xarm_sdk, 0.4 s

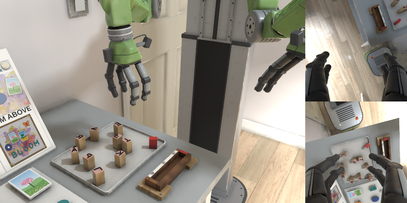R 435 -60 157, -3 10 -99, 33 94 9, 71, tips 18 -47 147, 18 39 147, -18 39 147, -18 -39 147. L 365 323 209, 26 -13 -96, -47 -88 0, 126, tips 18 74 147, 18 -74 147, -18 -74 147, -18 74 147. Camera 1004 335 485, -78 -44 -45, -50 87 0
right.set_servo_cartesian([435.5, -60.3, 157.1, 174.9, -3.3, 161.1])
right.set_gripper_position(478)
right.move_thumb(18.4, -47.5, 146.8)
right.move_index(18.4, 39.4, 146.8)
right.move_middle(-18.4, 39.4, 146.8)
right.move_ring(-18.4, -39.4, 146.8)
left.set_servo_cartesian([364.6, 323.2, 208.8, -179.8, -17.0, -28.1])
left.set_gripper_position(850)
left.move_thumb(18.4, 74.0, 146.6)
left.move_index(18.4, -74.1, 146.5)
left.move_middle(-18.4, -74.1, 146.5)
left.move_ring(-18.4, 74.1, 146.5)

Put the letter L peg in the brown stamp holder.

right.set_servo_cartesian([502.4, -54.4, 128.8, 176.6, 0.4, 193.7])
right.set_gripper_position(298)
right.move_thumb(18.4, -30.6, 146.8)
right.move_index(18.4, 27.1, 146.9)
right.move_middle(-18.4, 27.1, 146.9)
right.move_ring(-18.4, -27.1, 146.9)
left.set_servo_cartesian([364.4, 323.0, 209.0, -179.8, -17.0, -28.1])
